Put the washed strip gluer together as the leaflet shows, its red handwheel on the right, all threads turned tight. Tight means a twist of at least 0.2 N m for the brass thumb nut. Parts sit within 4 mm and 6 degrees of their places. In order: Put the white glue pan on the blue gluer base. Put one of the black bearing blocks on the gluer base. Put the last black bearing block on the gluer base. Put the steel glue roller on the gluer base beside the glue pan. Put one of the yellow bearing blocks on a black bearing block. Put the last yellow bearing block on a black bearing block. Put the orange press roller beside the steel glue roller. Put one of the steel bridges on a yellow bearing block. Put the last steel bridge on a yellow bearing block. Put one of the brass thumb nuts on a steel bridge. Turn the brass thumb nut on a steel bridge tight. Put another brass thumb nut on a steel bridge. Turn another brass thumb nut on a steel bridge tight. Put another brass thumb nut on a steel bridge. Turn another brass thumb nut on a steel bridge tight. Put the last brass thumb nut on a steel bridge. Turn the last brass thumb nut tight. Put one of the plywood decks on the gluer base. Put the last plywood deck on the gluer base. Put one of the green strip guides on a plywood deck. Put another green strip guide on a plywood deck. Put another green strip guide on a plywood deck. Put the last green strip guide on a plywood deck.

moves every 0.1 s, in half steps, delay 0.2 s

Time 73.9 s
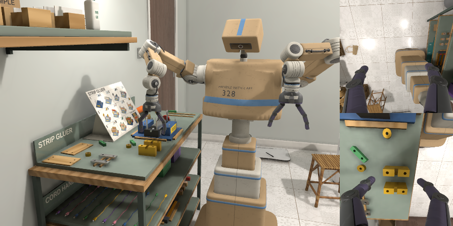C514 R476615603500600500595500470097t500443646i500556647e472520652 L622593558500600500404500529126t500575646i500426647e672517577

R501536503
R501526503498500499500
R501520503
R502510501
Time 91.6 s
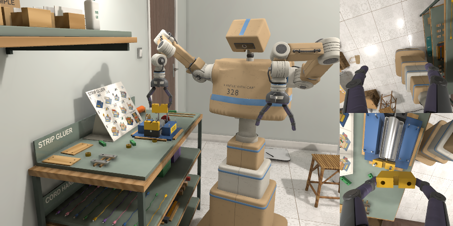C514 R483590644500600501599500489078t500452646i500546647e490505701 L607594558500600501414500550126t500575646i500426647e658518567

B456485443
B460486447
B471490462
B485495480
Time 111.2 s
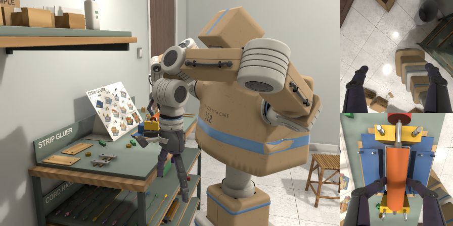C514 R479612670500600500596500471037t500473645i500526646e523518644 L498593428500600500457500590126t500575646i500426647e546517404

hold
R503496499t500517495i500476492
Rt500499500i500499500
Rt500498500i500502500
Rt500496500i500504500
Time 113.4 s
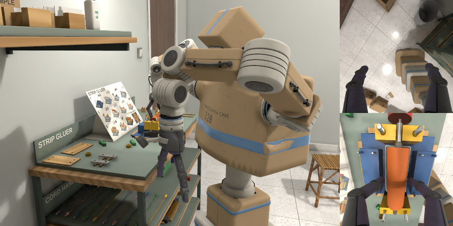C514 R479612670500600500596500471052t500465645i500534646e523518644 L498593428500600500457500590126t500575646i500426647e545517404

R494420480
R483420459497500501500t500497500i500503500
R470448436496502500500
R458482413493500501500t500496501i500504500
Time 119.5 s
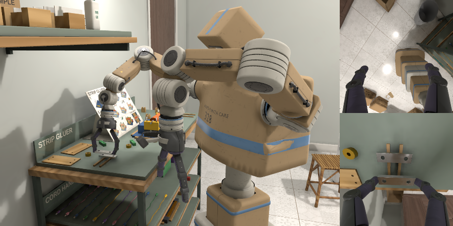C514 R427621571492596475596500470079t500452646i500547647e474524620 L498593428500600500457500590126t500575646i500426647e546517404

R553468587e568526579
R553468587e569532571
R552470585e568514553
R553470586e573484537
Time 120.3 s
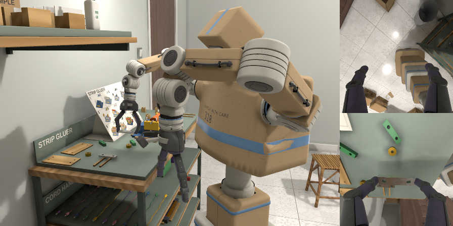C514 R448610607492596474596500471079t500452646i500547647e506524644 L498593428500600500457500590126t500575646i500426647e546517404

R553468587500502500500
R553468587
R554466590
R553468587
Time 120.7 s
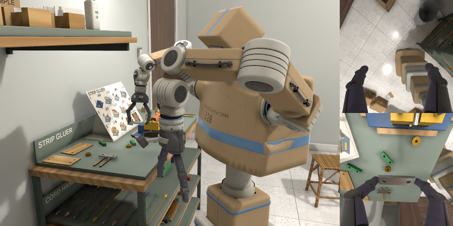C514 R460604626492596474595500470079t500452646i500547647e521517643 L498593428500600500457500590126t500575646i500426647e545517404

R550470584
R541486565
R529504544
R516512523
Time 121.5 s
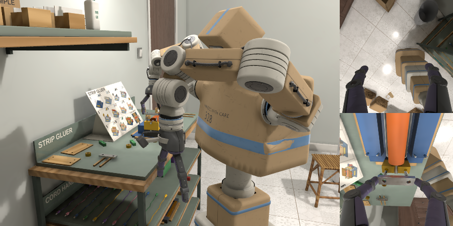C514 R472601648492596474595500470079t500452646i500547647e528513641 L498593428500600500457500590126t500575646i500426647e545517404

R503498499
hold
hold
R500502500497500501500
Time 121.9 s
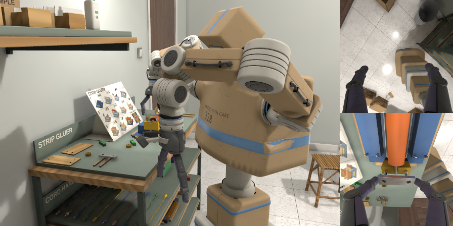C514 R473602648492596474595500470079t500452646i500547647e528514642 L498593428500600500457500590126t500575646i500426647e545517404

R499510502495500502500
R500514500495500502500
R503514499
R503514499
R503516499
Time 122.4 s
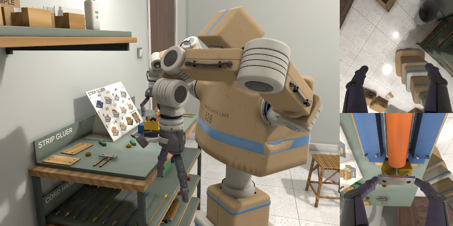C514 R472604648491595471595500470079t500452646i500547647e527516643 L498593428500600500457500590126t500575646i500426647e545517404

R503516499
R503514499
R503508499
hold
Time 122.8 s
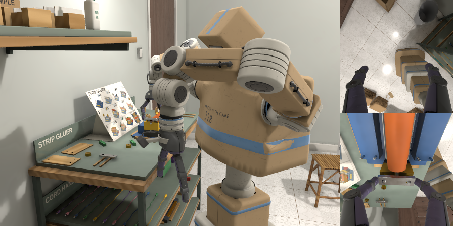C514 R472608648491595471595500470079t500452646i500547647e526518644 L498593428500600500457500590126t500575646i500426647e546517404

hold
hold
R503498499
R503502499t500512499i500484499
Rt500504500i500495500
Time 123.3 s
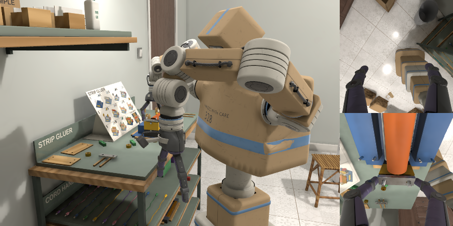C514 R472610648491595472595500470079t500452646i500547647e526518644 L498593428500600500457500590126t500575646i500426647e546517404

Rt500499500i500501500
Rt500497500i500503500
Rt500495500i500505500
Rt500494500i500506500
Ri500504500
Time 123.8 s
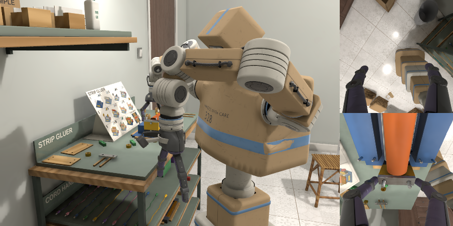C514 R472610648491595472595500470083t500450646i500550647e526519645 L498593428500600500457500590126t500575646i500426647e545517404

Rt500498500
hold
hold
hold
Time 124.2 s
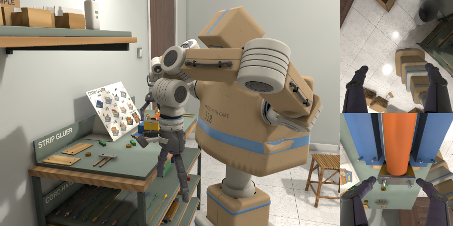C514 R472610648491595472595500470092t500445646i500554647e526519645 L498593428500600500457500590126t500575646i500426647e545517404

hold
R500468496
R493442486
R478442457505500498500
R461464430508498497500
R449488413510500498500
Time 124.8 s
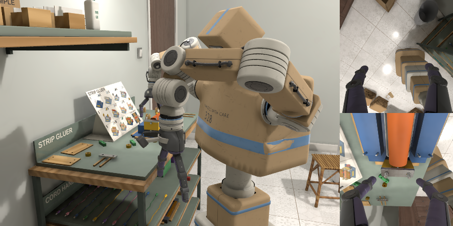C514 R470602644491596473595500470092t500445646i500554647e526514642 L498593428500600500457500590126t500575646i500426647e546517404

R447508408510500498500
R444516405510500498500
R444518405510500498500t500499500i500501500
R444516405510500498500
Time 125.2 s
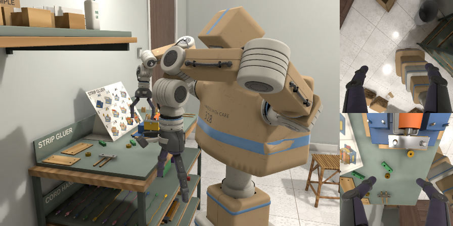C514 R458602626494598481595500470092t500445646i500554647e516515641 L498593428500600500457500590126t500575646i500426647e545517404

R444514405510500498500
R445514407510500498500
R444516406509500500500t500499500
R444516405509500500500
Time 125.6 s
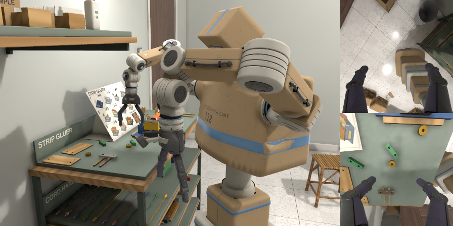C514 R445607607497599489595499470094t500445646i500555647e496518636 L498593428500600500457500590126t500575646i500426647e546517404

R445514403509500500500
R445514403509498500500
R446514410507498499500
R457512426505498498500
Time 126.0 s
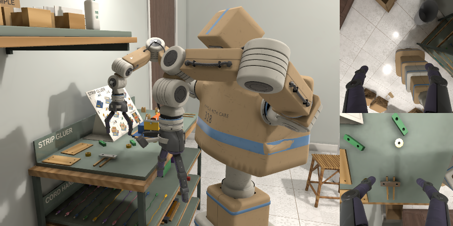C514 R433611588499600496595500469095t500444646i500555647e477515617 L498593428500600500457500590126t500575646i500426647e546517404

R470506445504498500500e463514437
R486504472e478516470
R498506490
R501504498
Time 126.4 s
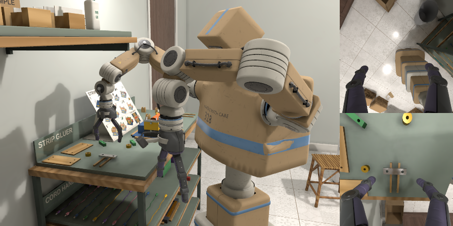C514 R426614576501600500596499470095t500444646i500555647e469517604 L498593428500600500457500590126t500575646i500426647e546517404

R502502501
hold
R503498499
hold
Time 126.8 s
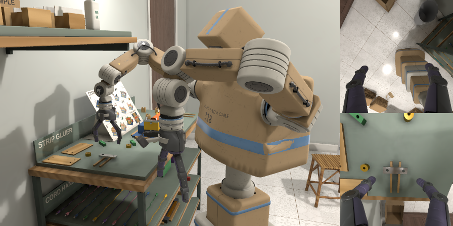C514 R426615576500600500596500471095t500444646i500555647e468518604 L498593428500600500457500590126t500575646i500426647e546517404

hold
R502516501
R500536500
R500550500
R500554500
R502548501
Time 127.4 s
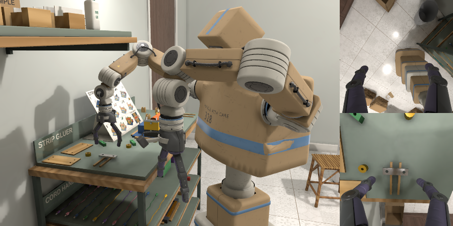C514 R426620576500600500596500471095t500444646i500555647e466521603 L498593428500600500457500590126t500575646i500426647e546517404

R502538501
R503526499
R504520500
R503510499
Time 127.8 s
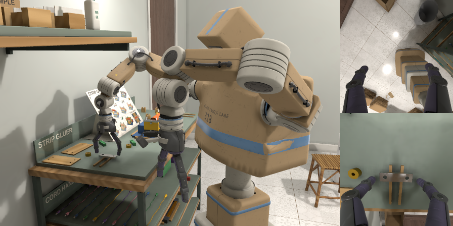C514 R425630576500600500596500471095t500444646i500555647e463527602 L498593428500600500457500590126t500575646i500426647e546517404

hold
hold
Rt500506500i500495500
Rt500513500i500489500
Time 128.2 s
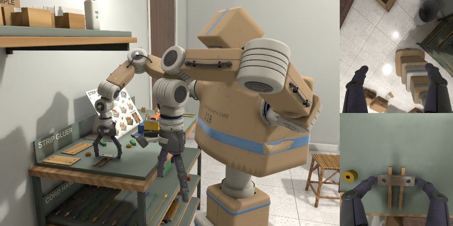C514 R425633576500600500596500471095t500444646i500555647e463528602 L498593428500600500457500590126t500575646i500426647e546517404

Ri500489500
Rt500501500i500498500
Rt500502500i500492500
Rt500508500i500483500
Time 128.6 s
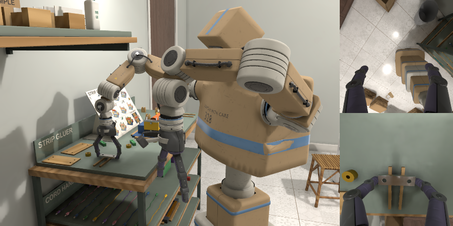C514 R425633576500600500596500471081t500452646i500549647e463528602 L498593428500600500457500590126t500575646i500426647e546517404

Rt500511499i500481499
Rt500516499i500479498
hold
Rt500516499
Ri500479498
R504492500
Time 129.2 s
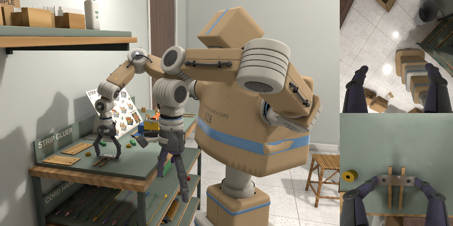C514 R425633576500600500596500471079t500452646i500547647e463528602 L498593428500600500457500590126t500575646i500426647e546517404

R504468500
R504440502
R509416515
R520408533
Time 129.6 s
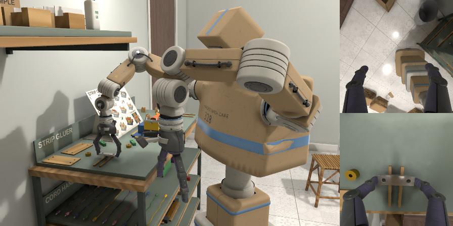C514 R425627576500600500596500471078t500452646i500547647e464524603 L498593428500600500457500590126t500575646i500426647e546517404

R533424559
R543448581
R548466594
R550474597e554508579
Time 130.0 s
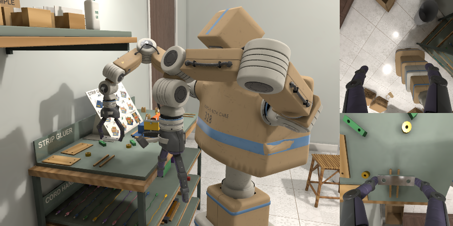C514 R431612588499600499596500470078t500452646i500547647e475516614 L498593428500600500457500590126t500575646i500426647e546517404

R552476598
R554478599
R553480596e564496547
R554478599e569486536
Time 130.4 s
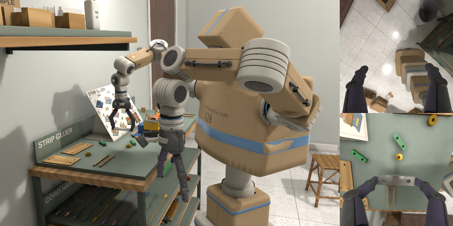C514 R442608608500600499596500471078t500452646i500547647e488519632 L498593428500600500457500590126t500575646i500426647e546517404

R553476601e568486529
R552478598e564488524
R553478601e561484516
R552476598
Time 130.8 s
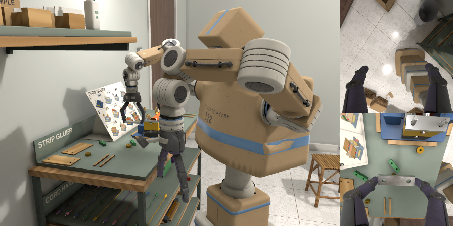C514 R453604628500600499596500471078t500452646i500547647e504517639 L498593428500600500457500590126t500575646i500426647e546517404

R553476601
R550476597
R550478597
R552478598
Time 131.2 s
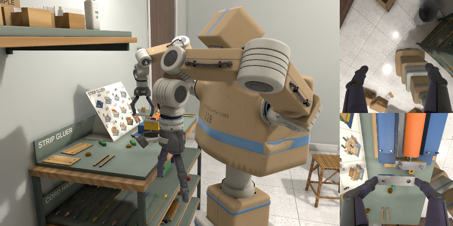C514 R463600649500600499596500471078t500452646i500547647e516513640 L498593428500600500457500590126t500575646i500426647e546517404

R552478598
R551476596
R552476598
R551478596
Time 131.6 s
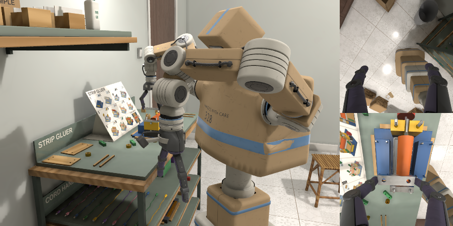C514 R474596669500600499596500471078t500452646i500547647e520511639 L498593428500600500457500590126t500575646i500426647e546517404

R548486592
R544498583
R531520558
R517538530
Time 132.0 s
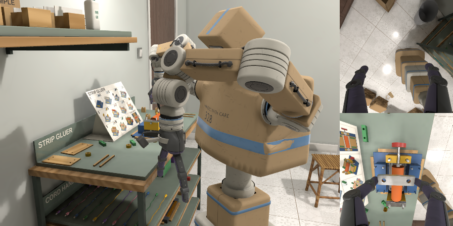C514 R484594688500600499596500471078t500452646i500547647e515514640 L498593428500600500457500590126t500575646i500426647e546517404

R507534510
R504518502
R503506497
R503502497
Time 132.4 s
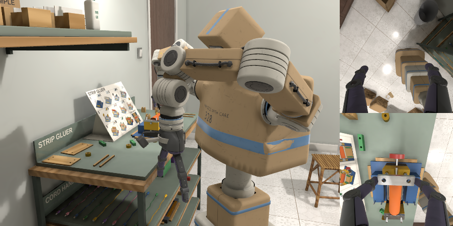C514 R486601692500600500596500471078t500452646i500547647e515518643 L498593428500600500457500590126t500575646i500426647e546517404

R503500499
hold
hold
hold
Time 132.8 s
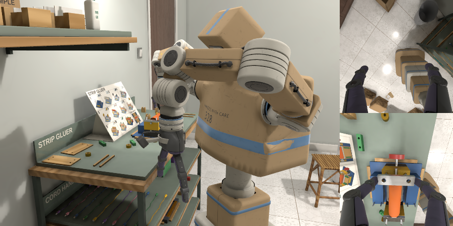C514 R486602692500600500596500471078t500452646i500547647e515519643 L498593428500600500457500590126t500575646i500426647e546517404

R501502498
R501508498
R501514498
R501516498
R503516499
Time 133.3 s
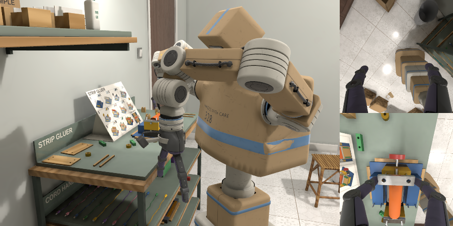C514 R486604692500600500596500471078t500452646i500547647e515520644 L498593428500600500457500590126t500575646i500426647e546517404

R503516497
R503516497
R503514499
R503508499
